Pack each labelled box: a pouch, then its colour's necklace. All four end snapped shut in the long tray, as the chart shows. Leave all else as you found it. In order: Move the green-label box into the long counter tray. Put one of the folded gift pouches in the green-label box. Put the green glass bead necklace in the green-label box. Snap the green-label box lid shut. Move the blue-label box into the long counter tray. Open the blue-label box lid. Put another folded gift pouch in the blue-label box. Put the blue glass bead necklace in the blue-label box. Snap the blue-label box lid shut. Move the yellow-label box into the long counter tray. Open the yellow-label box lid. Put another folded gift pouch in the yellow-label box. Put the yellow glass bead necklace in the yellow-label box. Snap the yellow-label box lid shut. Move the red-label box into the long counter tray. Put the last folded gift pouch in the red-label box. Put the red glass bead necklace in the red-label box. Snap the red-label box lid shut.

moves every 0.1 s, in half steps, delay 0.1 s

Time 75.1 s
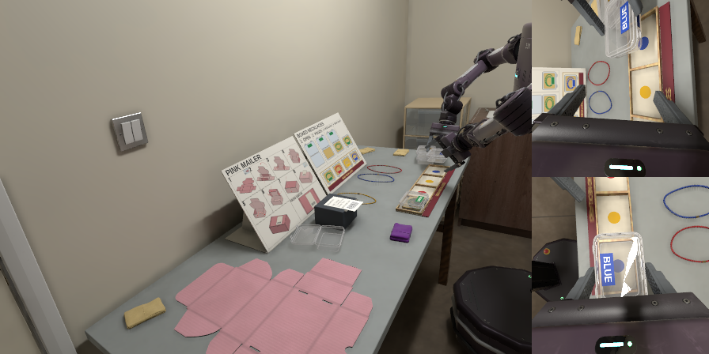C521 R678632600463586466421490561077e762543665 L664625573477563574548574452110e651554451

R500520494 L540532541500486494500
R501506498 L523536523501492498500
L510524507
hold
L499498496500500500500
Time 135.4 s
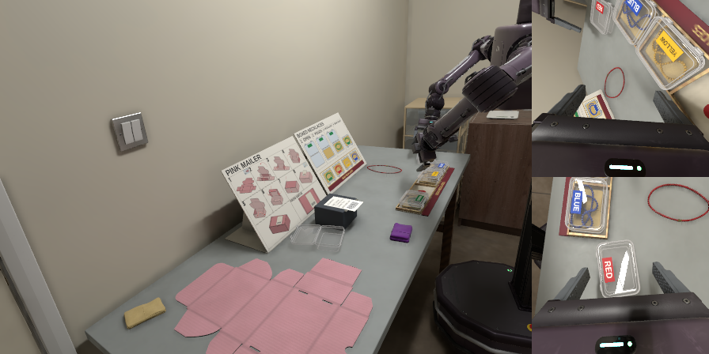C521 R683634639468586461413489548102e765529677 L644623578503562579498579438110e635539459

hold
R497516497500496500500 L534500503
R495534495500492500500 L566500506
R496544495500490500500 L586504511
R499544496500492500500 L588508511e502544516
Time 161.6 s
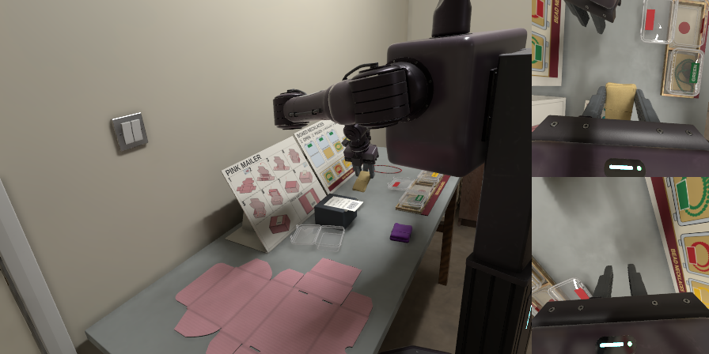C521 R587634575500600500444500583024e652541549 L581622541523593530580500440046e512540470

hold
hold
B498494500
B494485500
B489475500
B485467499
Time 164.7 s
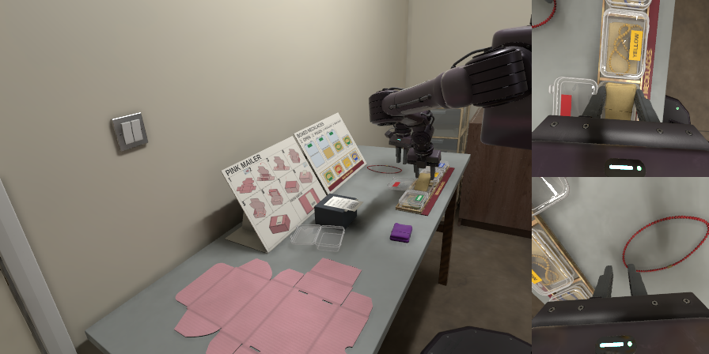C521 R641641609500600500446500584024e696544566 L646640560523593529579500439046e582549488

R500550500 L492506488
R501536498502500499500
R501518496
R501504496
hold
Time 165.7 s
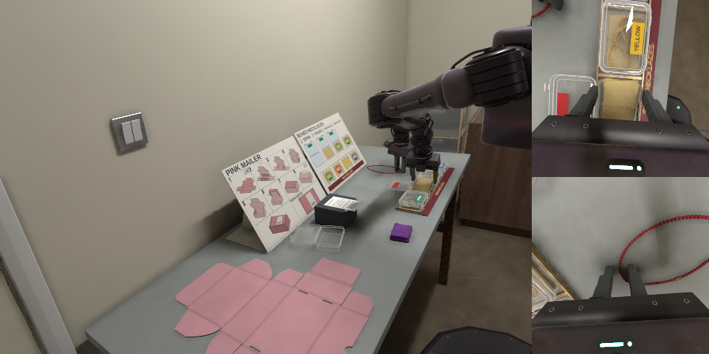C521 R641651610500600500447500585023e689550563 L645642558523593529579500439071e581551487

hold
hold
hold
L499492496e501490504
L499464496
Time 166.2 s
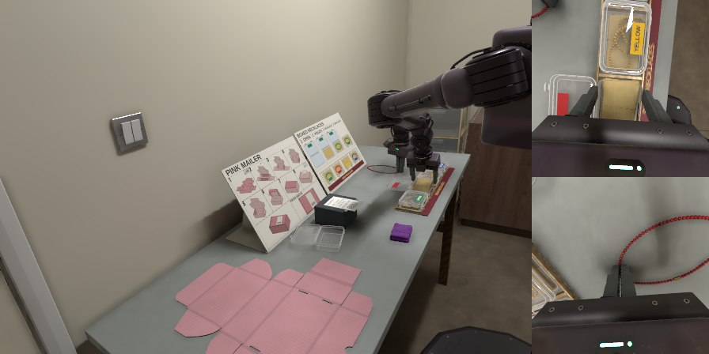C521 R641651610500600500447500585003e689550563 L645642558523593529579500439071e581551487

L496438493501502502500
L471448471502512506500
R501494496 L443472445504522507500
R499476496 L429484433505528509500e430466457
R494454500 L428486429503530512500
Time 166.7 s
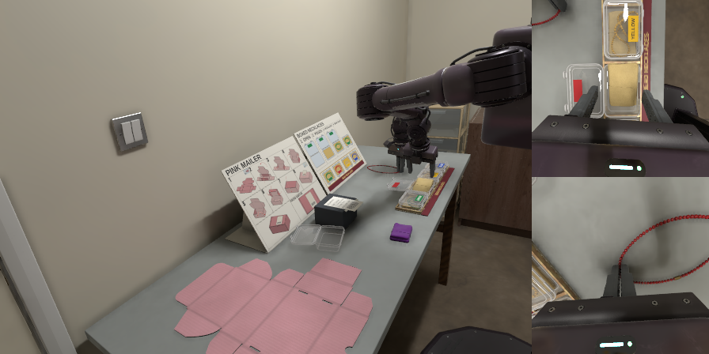C521 R641651610500600500447500585003e689550563 L637631550522593529572505431071e571543483

R493434504499498502500 L430484428503530512500
R495422504497494505500 L431484430503528510500
R492406500494492508500e508450512 L429484431503528510500
R491396496492490508500e502434514 L429486431503530512500
R495392491491488507500e507426509 L432488434503528510500
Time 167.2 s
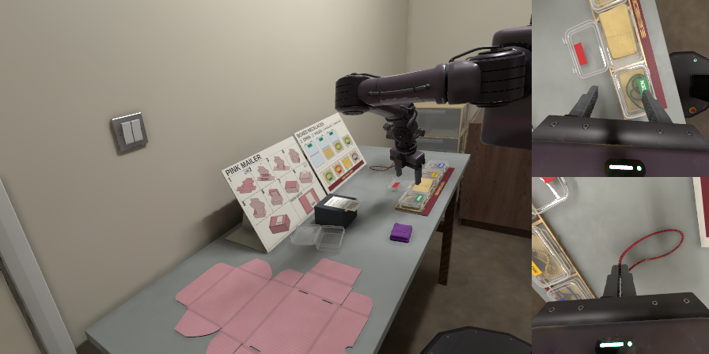C521 R638630612496600497443500582003e694540566 L617627532520594526549514414071e554534467

R501390483491488507500e515424508 L437490439503524510500e465470441
R508390475492488508500e528422503 L451494449502518506500e476476453
R511394466492488508500e532422497 L465496464501510504500e483488461
R514408446492490508500e542430493 L481500476499504502500
R513426428491490507500e549440488
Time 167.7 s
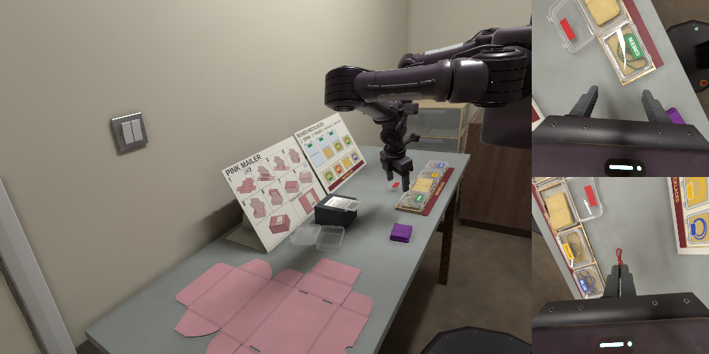C521 R639601606489599489434501575003e703519568 L603625519519595525533518407071e545528452

R511458407491488507500e555464489
R509488392490488509500e556490491
R508506388490488509500
R507510390492488508500
R505512399492488508500
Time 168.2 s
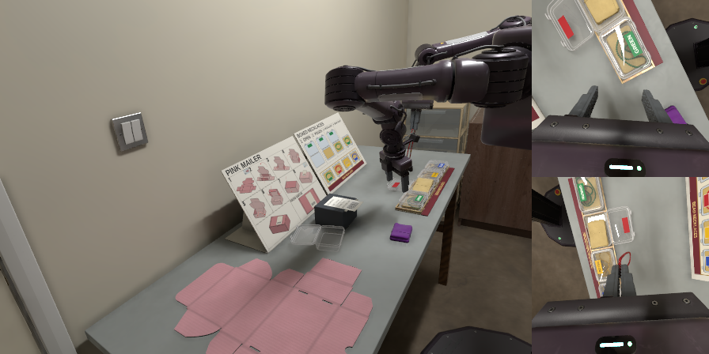C521 R642594582483597481427501568003e720511564 L603625518518595524532518407071e545528451

R504512410493490506500
R504510424495492505500
R504506441495494505500
R502504456
R502502470496498501500
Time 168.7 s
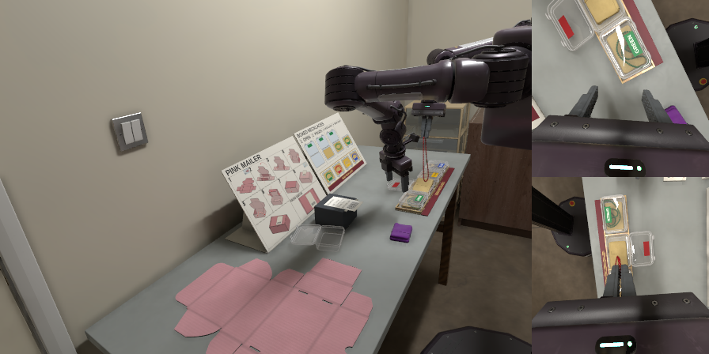C521 R643598559479594474421500561003e729516563 L603625518518595524532518407071e545528451

R501500483498498501500
hold
hold
hold
hold
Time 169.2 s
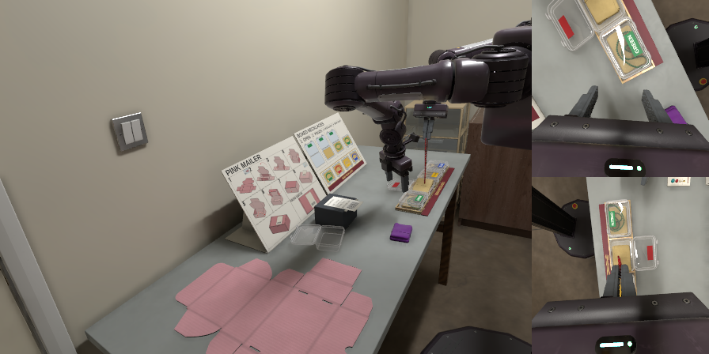C521 R643598556479594473421500561003e730516562 L603625519518595524532518407071e545528451

hold
L499500496
R497498497
hold
L499498498
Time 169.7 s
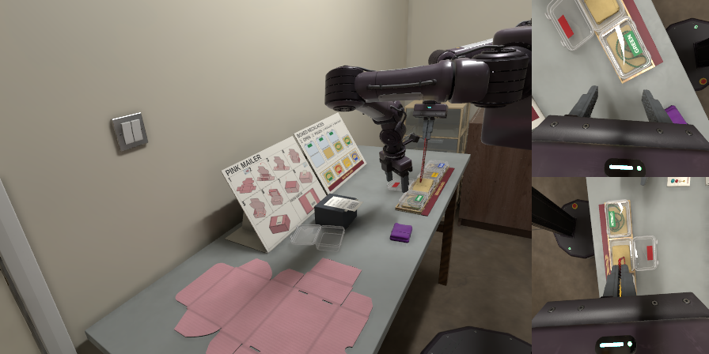C521 R643598556479594473421500561003e730516562 L603625518518595524532518407071e545528451

R501500498
L499498498
hold
hold
hold
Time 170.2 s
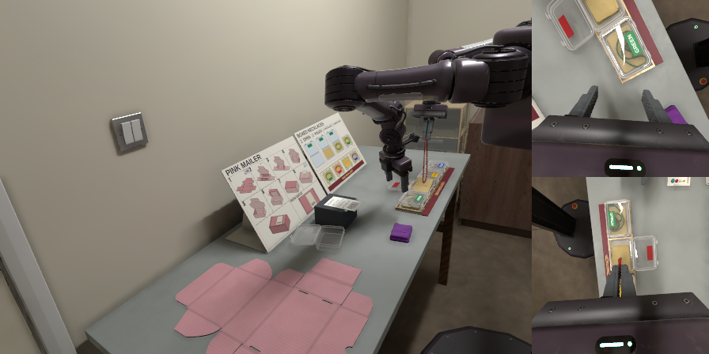C521 R643598556479594473421500561003e730516563 L603625518518595524532518407071e545528451

hold
hold
hold
hold
hold
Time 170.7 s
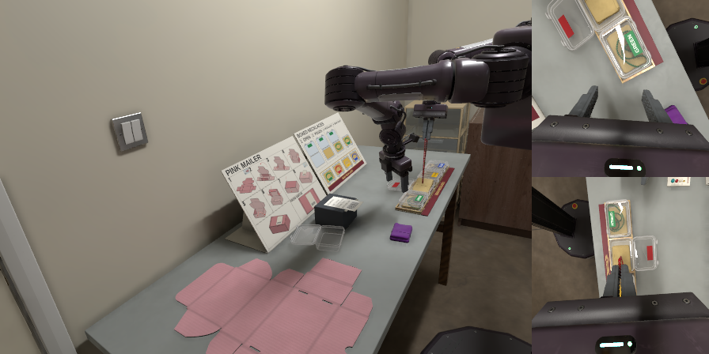C521 R643598556479594473421500561003e730516563 L603625518518595524532518407071e545528451

hold
hold
hold
hold
hold
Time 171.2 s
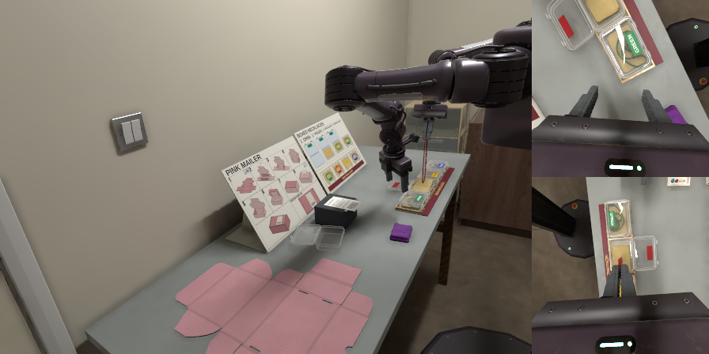C521 R643598556479594473421500561003e730516563 L603625518518595524532518407071e545528451

hold
hold
hold
hold
R499502498
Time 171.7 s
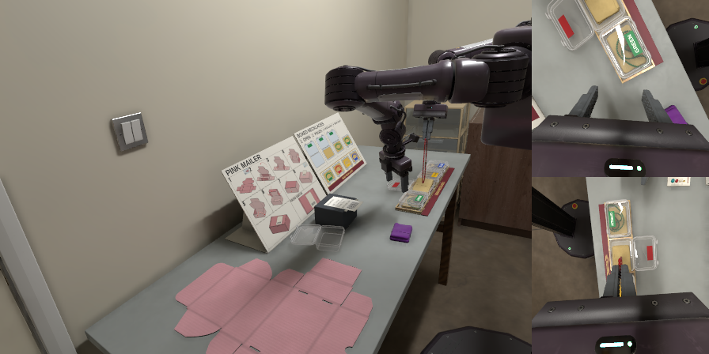C521 R643598556479594473421500561003e730516563 L603625518518595524532518407071e545528451

R498520494
R496540493e483508507
R493552490e479508508
R492556486
R488556480
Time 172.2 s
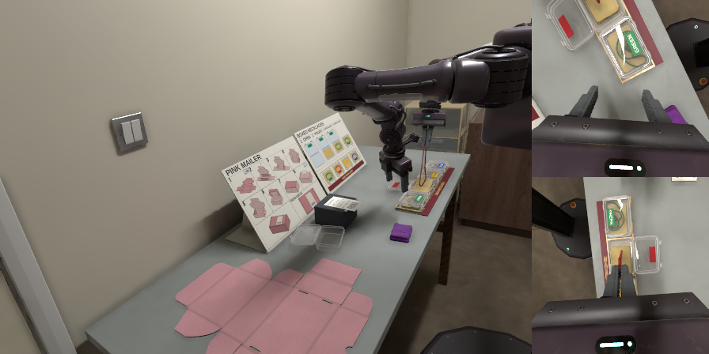C521 R642608555480594472420500561003e727518564 L603625518518595524532518407071e545528451

R486554479
R486556481
R487556485
R489556491
R492558500
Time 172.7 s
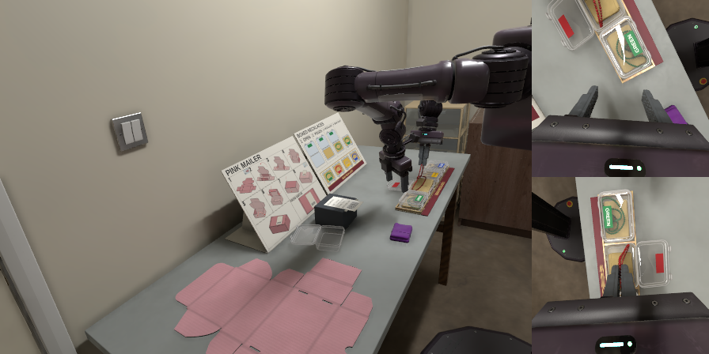C521 R638623550480594472420500561003e720524566 L603625518518595524532518407071e545528451

R495558505
R503556510e476520505
R513554515
R519550517
R520542513
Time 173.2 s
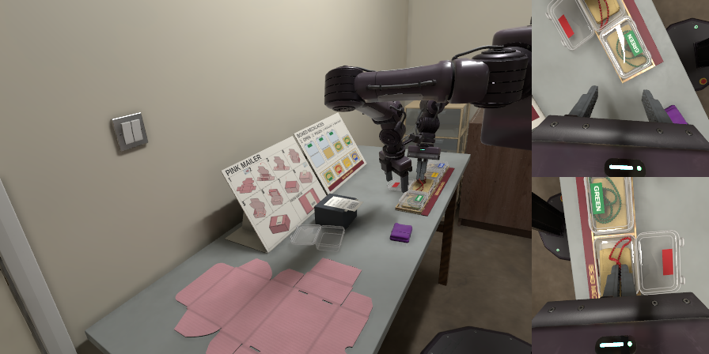C521 R638638553479594472420500561003e715530567 L603625518518595524532518407071e545528451

R516532512502500501516
R515522508
R517520501501500496500
hold
R513520494
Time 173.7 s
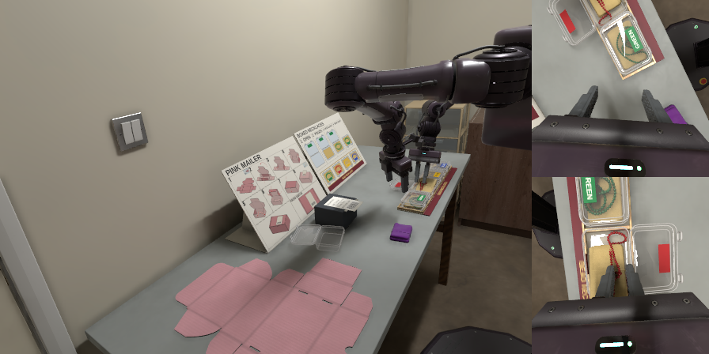C521 R640643556478594473420498560018e716533567 L602625518518595525532518407071e545528451

hold
R517516495
R521496500
R525472508
R520450513
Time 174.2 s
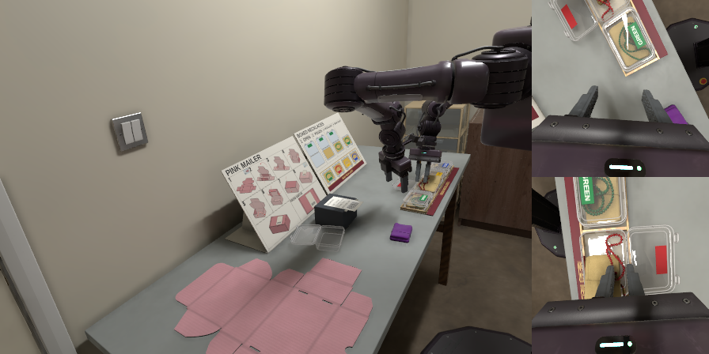C521 R642642557479594473420500561019e717532567 L602626518518595524532518407071e545528451

R514440515
R508460506
R502486499
hold
hold
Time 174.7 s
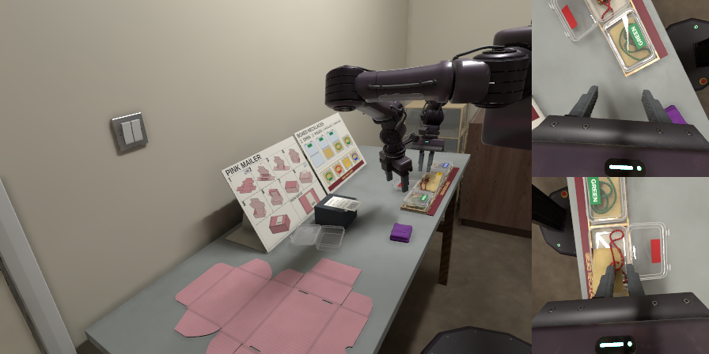C521 R645633559479594473420500560019e722528566 L603625518518595525532518407071e545528451

R508500500503500497540 L522506512501488496460
R519502501509500493540e495488504 L543514527502474491460
R522504504510500493540e494490500 L548516532503468489460
R520504505510500493540 L549516534503466487500
R521506502510502491540 L549516534503466487461
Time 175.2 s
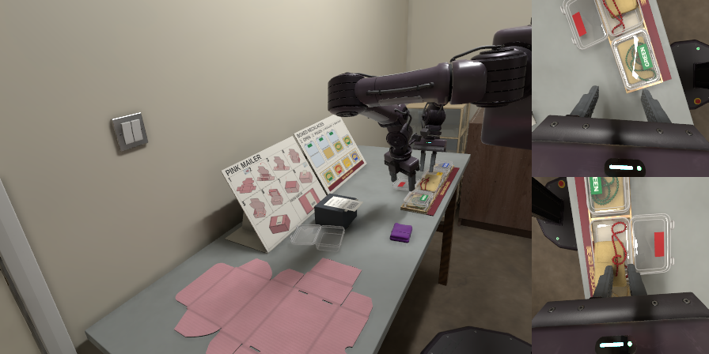C521 R647633560483596478420500560023e722526566 L610628523519594528548516414068e547532456

R519504503510502493539 L548516532501466487500
R519504503510500493500 L548516532501466487500
R521504502510500491500 L548516532503468489500e528532534
R519504501510500491500 L547516533503468489500e530530533
R519504501510500493500 L547516533503468489500
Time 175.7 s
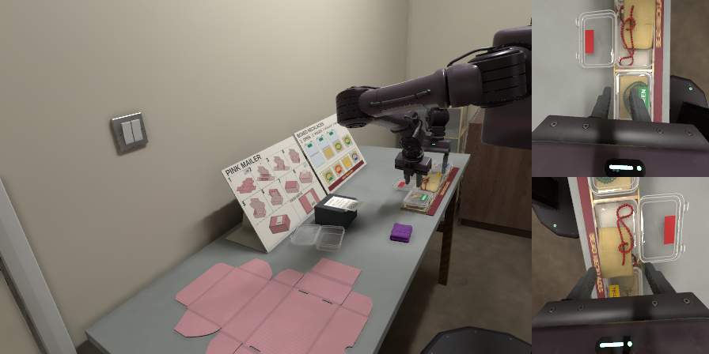C521 R654635562491599488421500561076e723526565 L625633534520591537576509436029e554542465

R512502499507500496500e500510500 L547516533503468487500
Re500508500 L547516533501468487500
L544514529502474491500
L536512523503484495500
R499498498 L520504513501492498500
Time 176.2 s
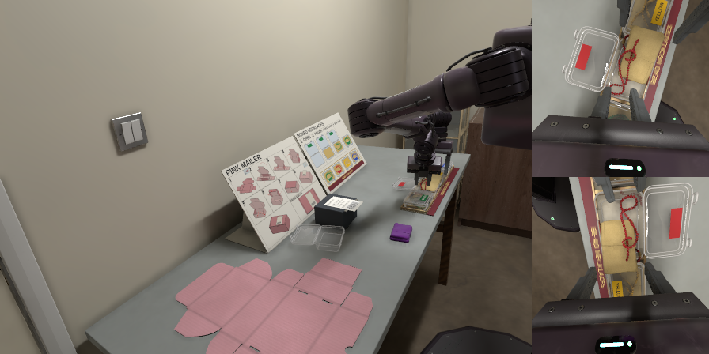C521 R656636562493599492421500561076e723527565 L637638544518589543591501459029e564552473

L507500502
hold
hold
R499506498 L501510504
R499516498 L505524509
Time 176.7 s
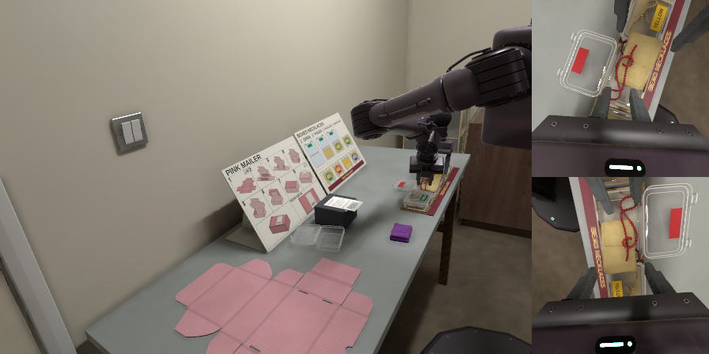C521 R656636562493599492421500561076e723527565 L639639545518588543592500461029e566554474

R501520498 L505528511
R501518498 L506526513
R499518498 L505524509
R499516496 L504518505e513504509
R499508496 L501510502
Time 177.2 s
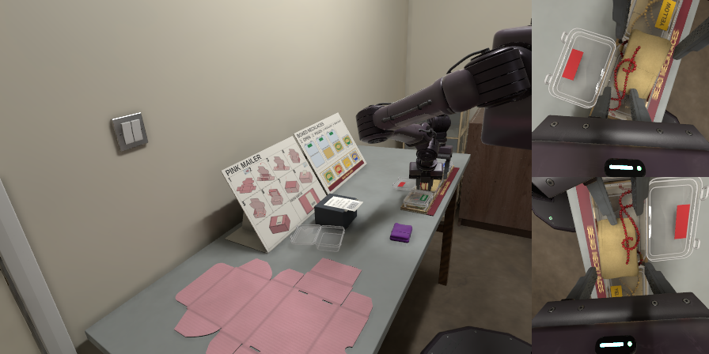C521 R656641562493599491421500561076e722529566 L640646549518588543592500461029e570558476

hold
R501500498
R501500498500500500466 L499500498500500500471
hold
hold
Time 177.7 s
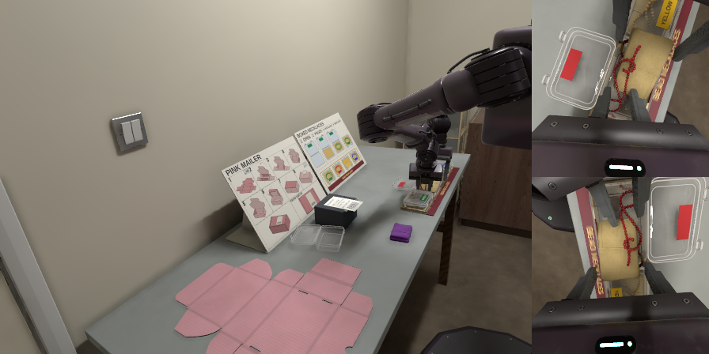C521 R656642562493599492421500561076e721530566 L641647549518588543592500461029e571557477

hold
hold
hold
L499496498
L500484500500504500500
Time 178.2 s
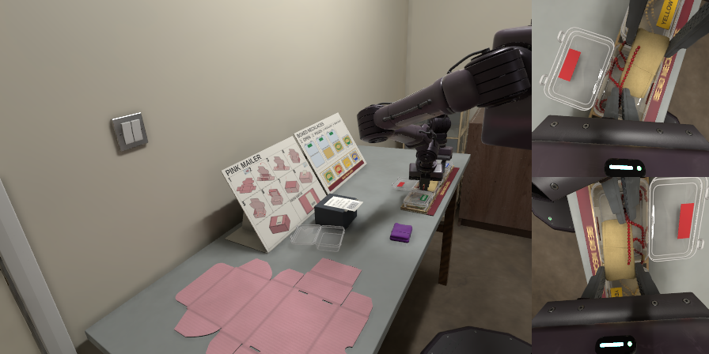C521 R656642562493599491421500561046e721530566 L641647549518588543592500461006e571557477

L502472499500510500500
R499500498501500498496 L502466499500512500500
L501466498500510500500
L499466498500510500500
L500466500500512500500
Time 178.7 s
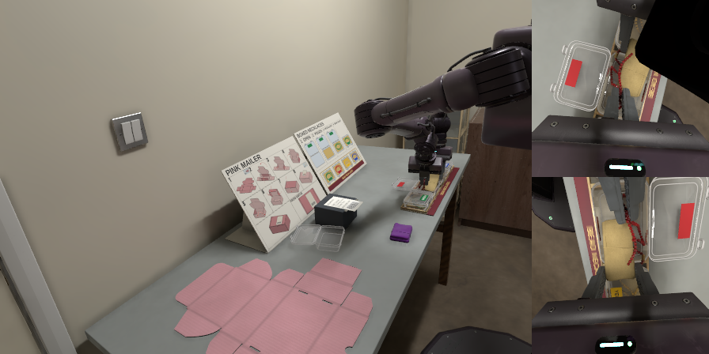C521 R656642562493599491421500561045e721530566 L641640549521589541588500453005e569554477

L502466499500512500500e495478505
L502466499500512500500e493474506
L502466499500512500500e493476504
L501466498500512500500e494480502
L499466498500512500500e494480502
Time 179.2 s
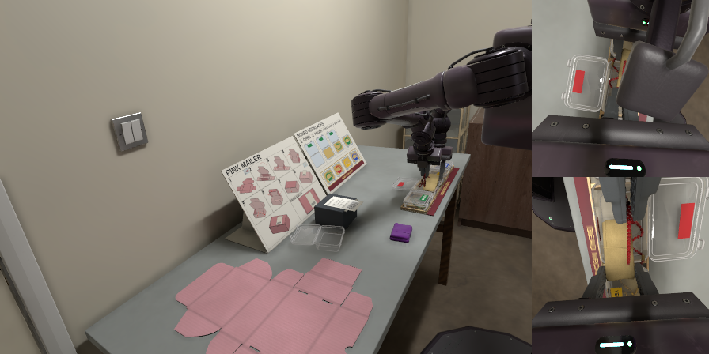C521 R656642562493599491421500561045e721530566 L641631550526588539583500444006e567548478

L499468498500510500500e497482503
L501478496500506500500e496488501
hold
hold
hold
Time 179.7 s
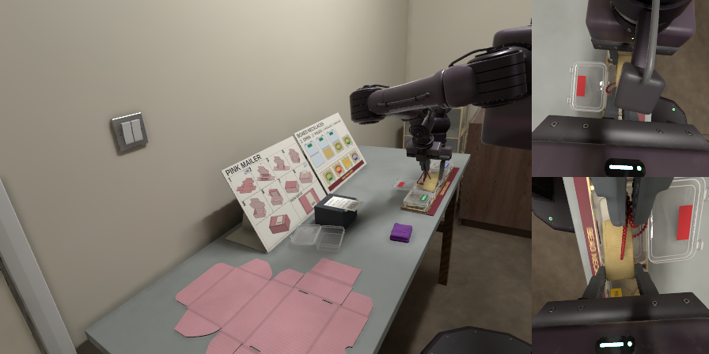C521 R655642562493599491421500561045e721530566 L642626550529588537579500439005e566544478

hold
hold
hold
L499496498
hold
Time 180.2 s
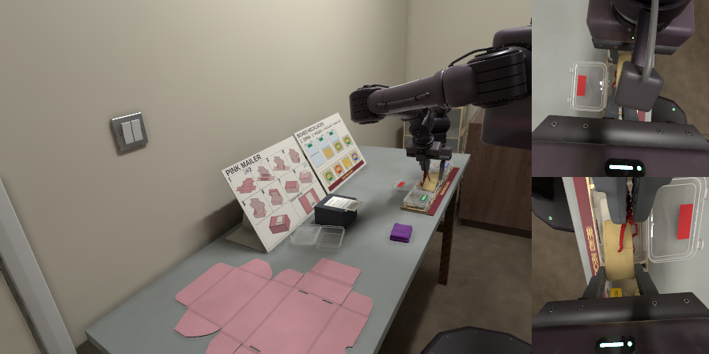C521 R656642562493599491421500561045e721530566 L642626550528588537579500439005e566544478

hold
hold
hold
L499498496
hold
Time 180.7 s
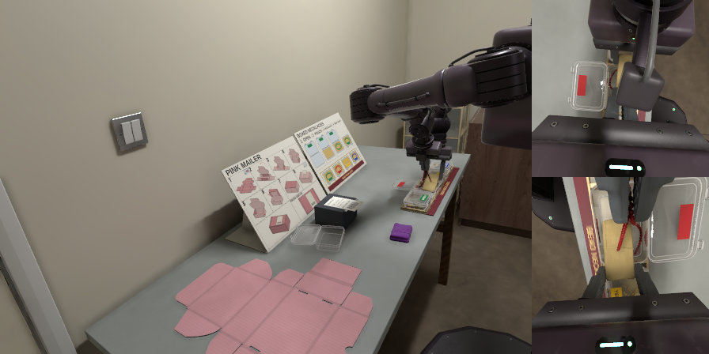C521 R656642562494599491421500561045e721530566 L642626550528589537579500439004e566544478

hold
hold
hold
hold
hold
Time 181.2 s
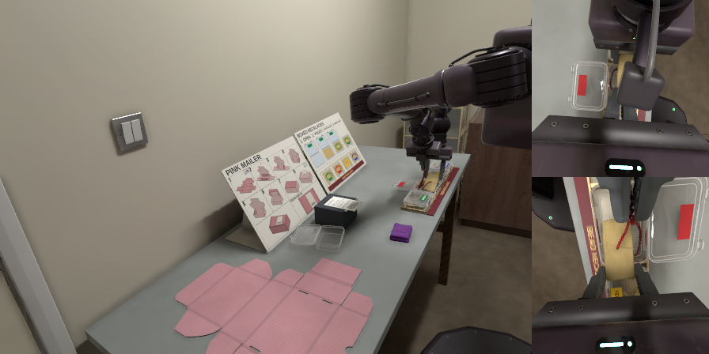C521 R656642562494599491421500561045e721530566 L642626550528589537579500439004e566544478

hold
hold
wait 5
L489504511
L478512525
L475516530
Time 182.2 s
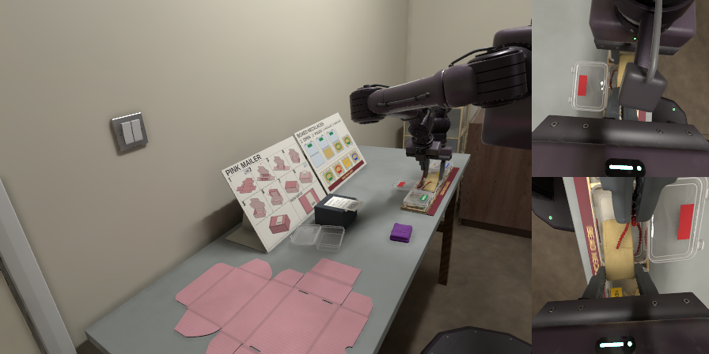C521 R656642562494599492421500561045e721530566 L641626551528589537579500439004e566544478

L477518529
L479522529
L484522525
L492512515
hold
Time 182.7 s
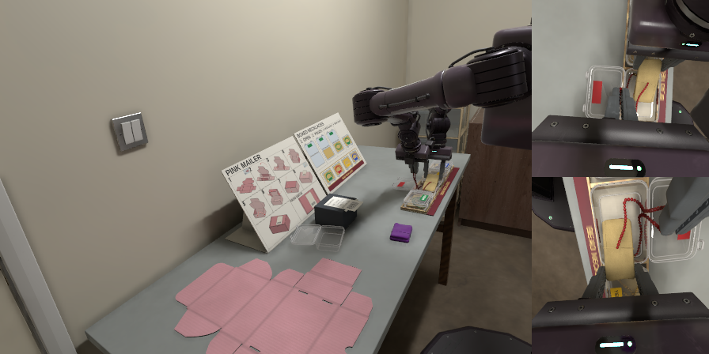C521 R656642562494599491421500561045e721530566 L635632560529589537579500439004e569547480

hold
hold
hold
L496496499
L492494502
L490494503
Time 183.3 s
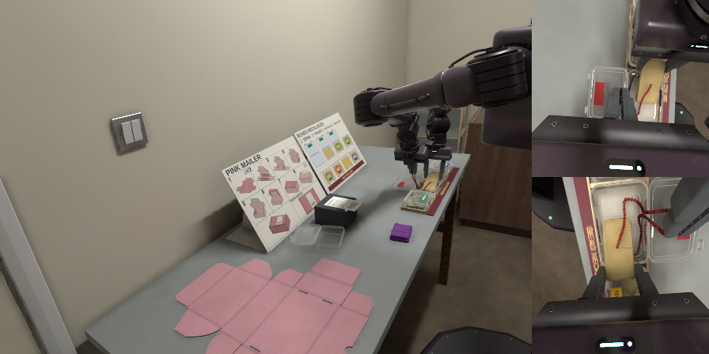C521 R656642562494599492421500561045e721530566 L634632561528588537579500439004e569547480

L490494503
L490494503
L490494503
L490494501
L490494501
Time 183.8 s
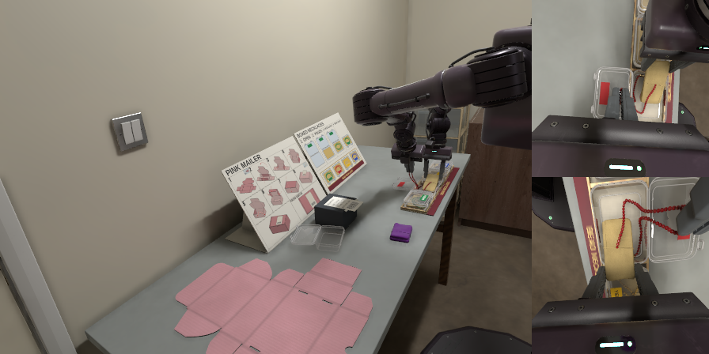C521 R656642562494599492421500561045e721530566 L632631562528589537579500439004e568546480

L492492502e501490504
L490492503
L490494503
L490496503
L492494502
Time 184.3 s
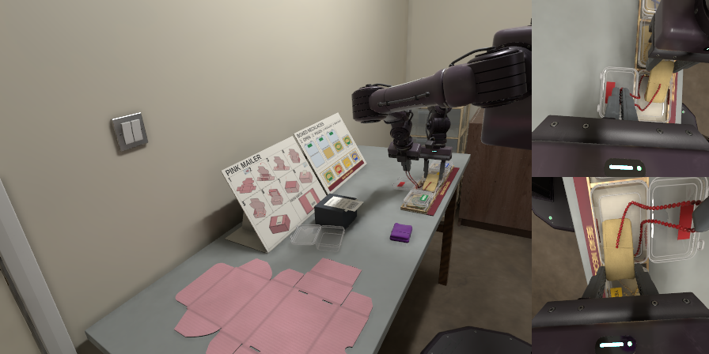C521 R656642562494599492421500561045e721530566 L629630563528588537579500439004e568544480

L492494500
hold
L498496499
hold
hold
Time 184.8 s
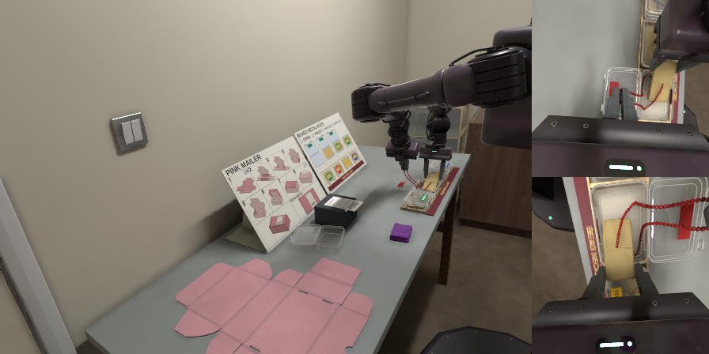C521 R656642562494599492421500561045e721530566 L628629564528589537579500439004e567544480

hold
R499482498 L486502508
R499464498 L470504519
R499456496 L464504520
R499458496 L465502522
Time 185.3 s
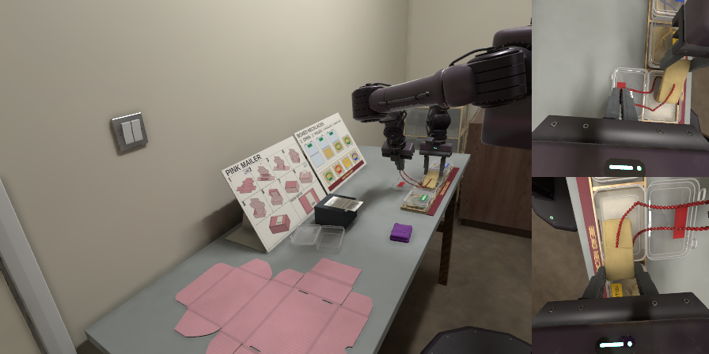C521 R656637562494599492421500561045e722528566 L624630567528589537579500439004e568544480

R501458498 L471506529
R501462498 L477508536
R499476498 L488506522
hold
L499498496
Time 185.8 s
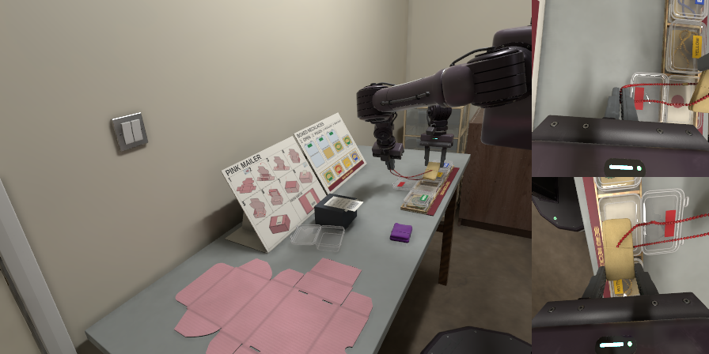C521 R656629563494599492421500561045e725525565 L618631575528589537579500439004e572544483

L499498496
hold
hold
R501498498
hold
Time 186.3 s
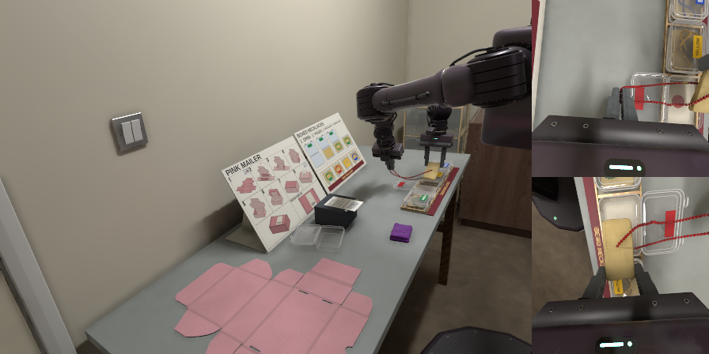C521 R656629562494599492421500561045e725525565 L618631575528588537579500439004e572544483

L498498499
L494498502
L493498504
L491498505
L491498505
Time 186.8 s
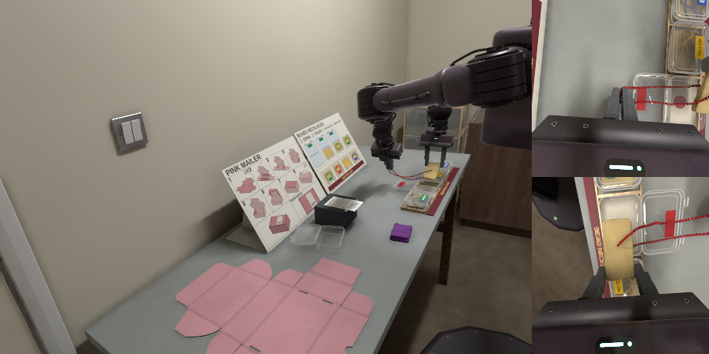C521 R656629562494599492421500561045e725525565 L617631576529588537579500439004e572544484

L491498505
L491498505
L493498504
L493498504
L491498505
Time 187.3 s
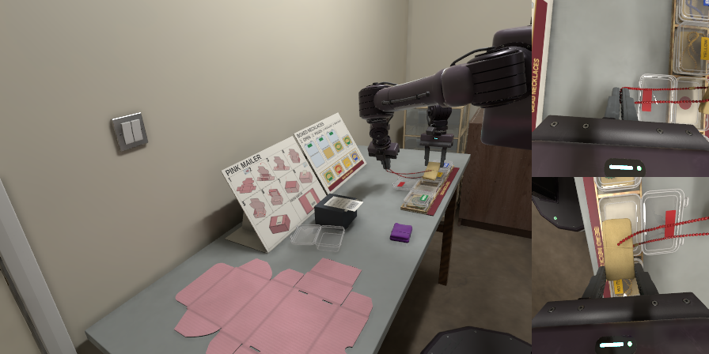C521 R656629562494599492421500561045e725525565 L614632578528589537579500439004e574544484

L491498505
L491498505
L493498504
L491498505
L491498505
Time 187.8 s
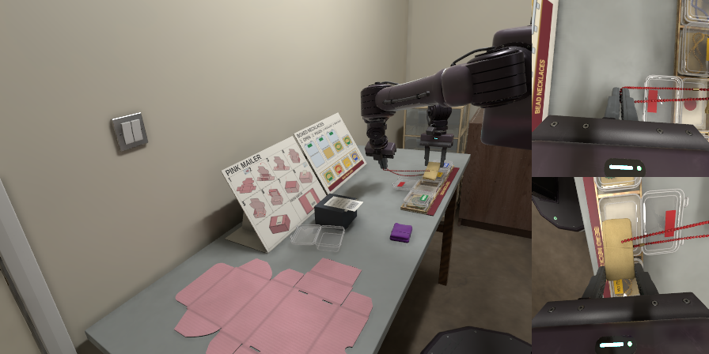C521 R656629562494599492421500561045e725525565 L612632581528589537579500439004e575544486

L491498505
L493498504
L491498505
L493498504
L493498504
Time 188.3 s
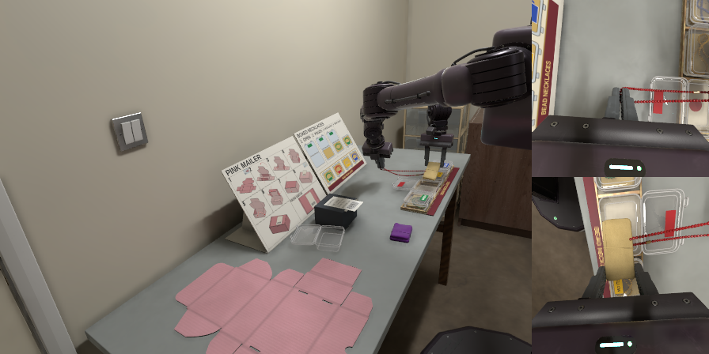C521 R656629562494599492421500561045e725525565 L610632583528589537579500439004e577544487

L493498504
L491498505
L491498505
L492498502
L492498502
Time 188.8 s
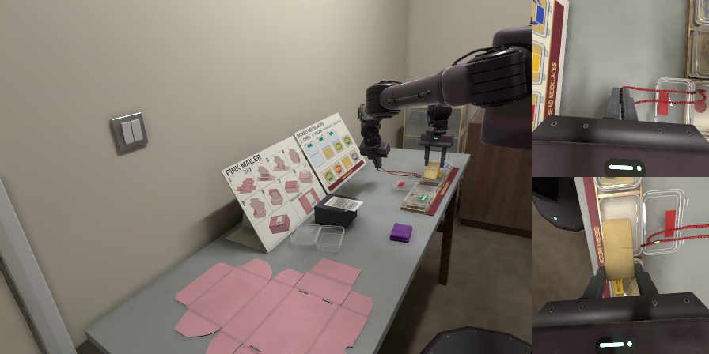C521 R656629562494599492421500561045e725525565 L607632585528588537579500439004e580544488

L493498504
L491498505
L492498502
L492498502
L492498502
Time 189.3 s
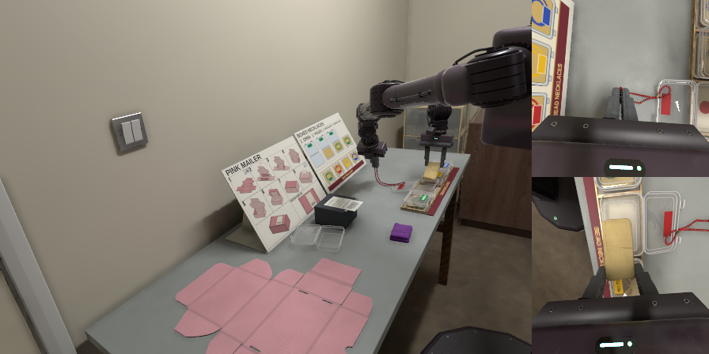C521 R656629562494599492421500561045e725525565 L606632587528589537579500439004e583544490

L493498504
L492498502
L494498500
hold
hold
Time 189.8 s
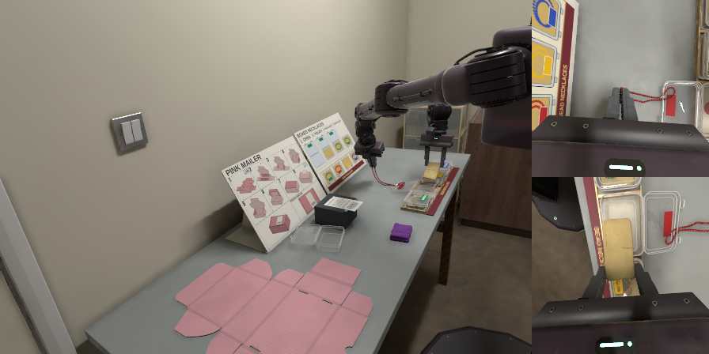C521 R656629562494599492421500561045e725525565 L603632590528589537579500439004e587544491

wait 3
L500496492
hold
L500496492
hold
hold
